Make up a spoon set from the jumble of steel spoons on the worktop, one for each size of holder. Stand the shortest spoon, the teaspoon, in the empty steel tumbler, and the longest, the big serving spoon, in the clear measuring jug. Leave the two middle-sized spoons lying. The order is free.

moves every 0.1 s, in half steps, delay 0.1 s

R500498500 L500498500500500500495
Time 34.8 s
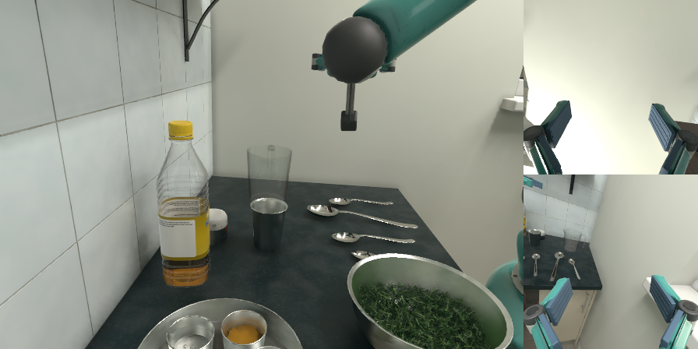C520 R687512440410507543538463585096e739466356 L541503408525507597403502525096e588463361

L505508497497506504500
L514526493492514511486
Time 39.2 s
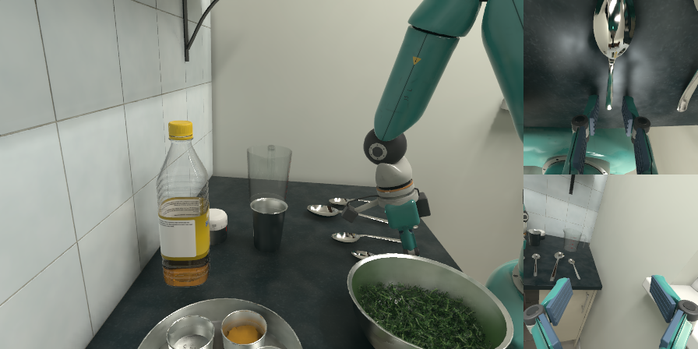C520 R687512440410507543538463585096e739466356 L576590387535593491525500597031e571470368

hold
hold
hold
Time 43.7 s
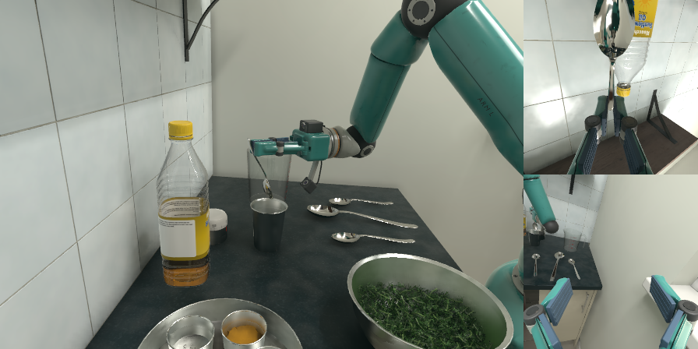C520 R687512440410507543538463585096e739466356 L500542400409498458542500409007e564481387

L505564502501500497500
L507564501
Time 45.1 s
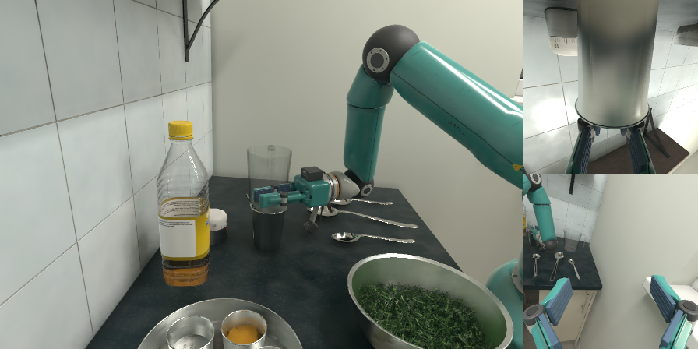C520 R687512440410507543538463585096e739466356 L503567401409501459541500409020e555498401

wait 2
L513474507501502497500
L530454516501504493500
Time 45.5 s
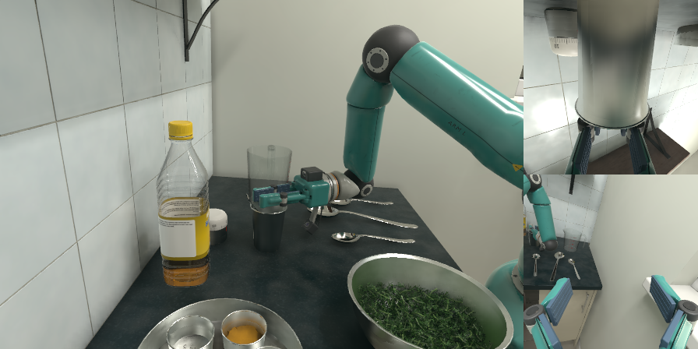C520 R687512440410507543538463585096e739466356 L503567401409501459541500409020e555498401

L563462527502510481500
L589486538503518470503
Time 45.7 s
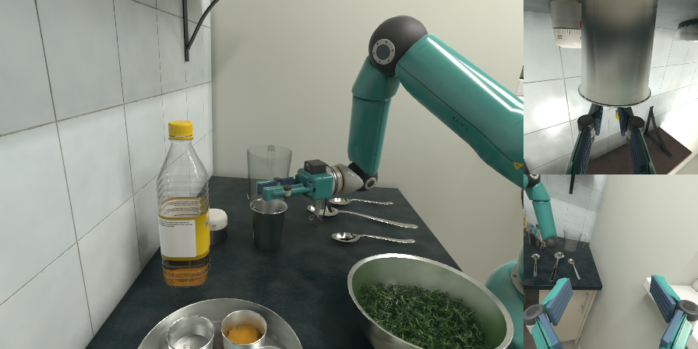C520 R687512440410507543538463585096e739466356 L504563402409502460540500409020e558493400

L600506544504522460500
L603520545504522455505
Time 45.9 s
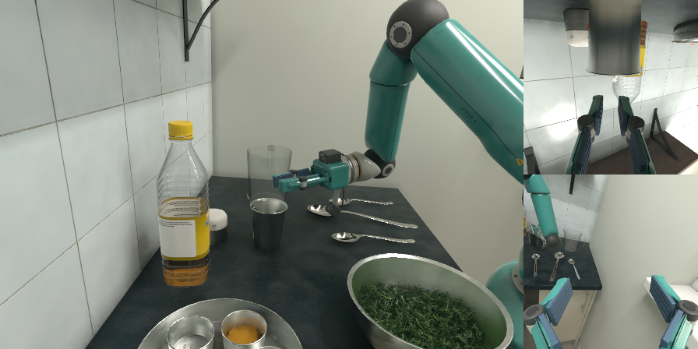C520 R687512440410507543538463585096e739466356 L515560407407514466534496406021e565486398

L604526542504522455500
L604530542503522453503
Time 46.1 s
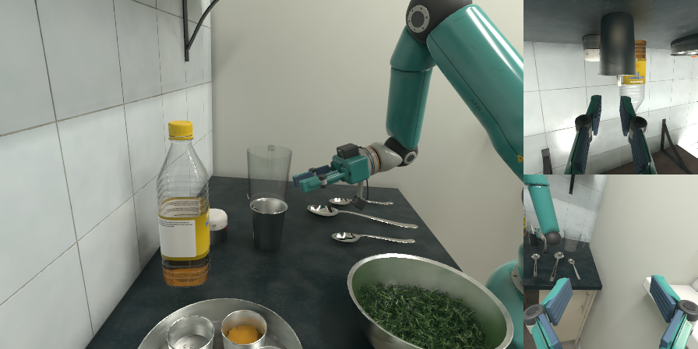C520 R687512440410507543538463585096e739466356 L526563412408529474525493403026e571481396

L604534542505522453500
L604538542506522454500
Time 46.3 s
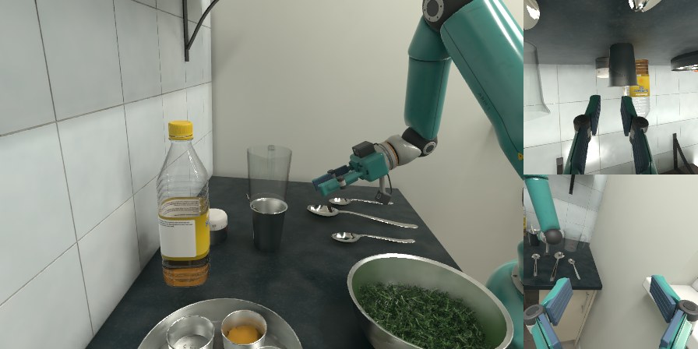C520 R687512440410507543538463585096e739466356 L535565415411541481518492402027e576477394

L606538541506524454500
L606540541504524455500
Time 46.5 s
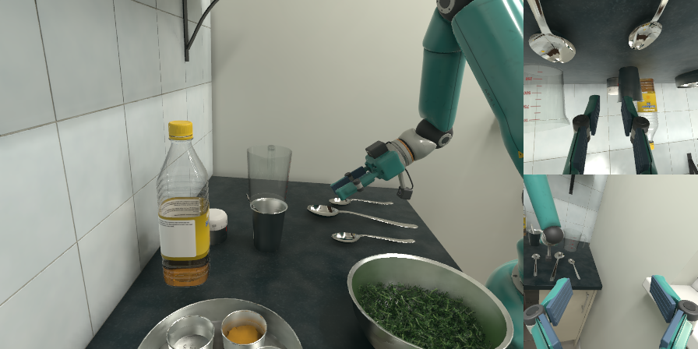C520 R687512440410507543538463585096e739466356 L549570421420559491506492400029e579474392

L603542540504524455500
L598544538505522457503
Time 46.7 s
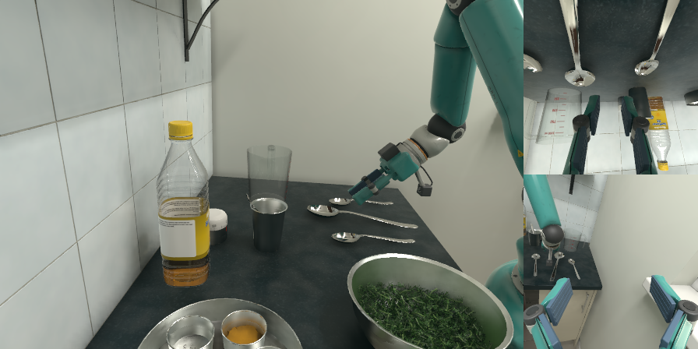C520 R687512440410507543538463585096e739466356 L560574426430571499496494400029e582472391

L574546528505516466503
L546546515503510479503
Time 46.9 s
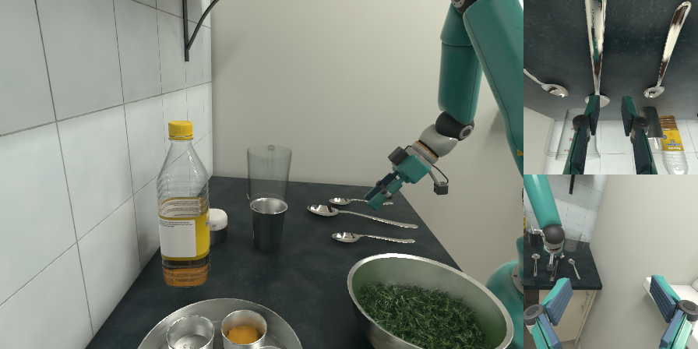C520 R687512440410507543538463585096e739466356 L571579430442581506486497401029e584472392

L521530507501504488500
hold
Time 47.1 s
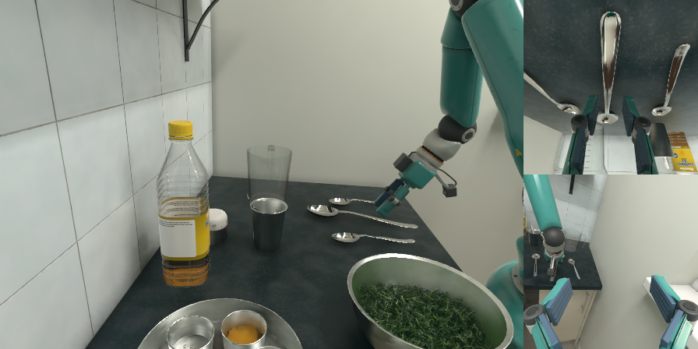C520 R687512440410507543538463585096e739466356 L576584432449585509482500402032e584473395

hold
hold
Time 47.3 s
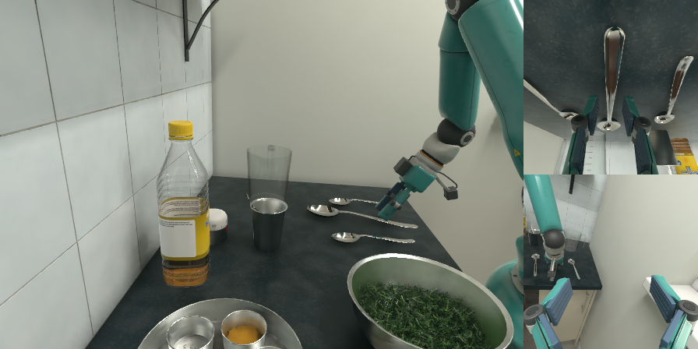C520 R687512440410507543538463585096e739466356 L577586432450586509482500402032e584474396

hold
hold
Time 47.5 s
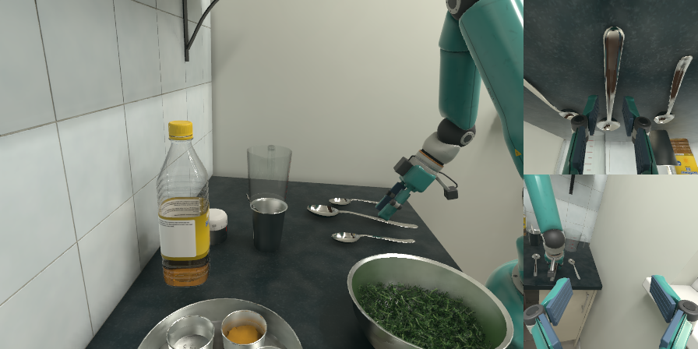C520 R687512440410507543538463585096e739466356 L577586432451586509482500402032e584474396

L497506499
L497512499
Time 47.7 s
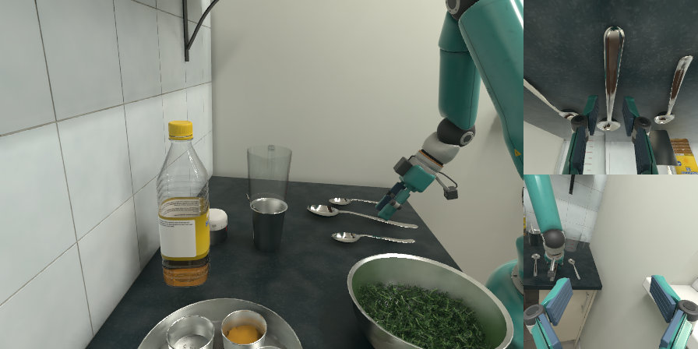C520 R687512440410507543538463585096e739466356 L577586432451586509482500402032e584474396

L500516500
L500514500
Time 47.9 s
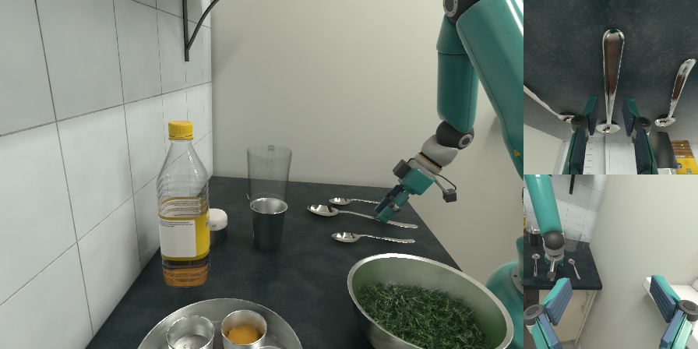C520 R687512440410507543538463585096e739466356 L576588432451586509482500402032e584475397

L500510500
L500504500
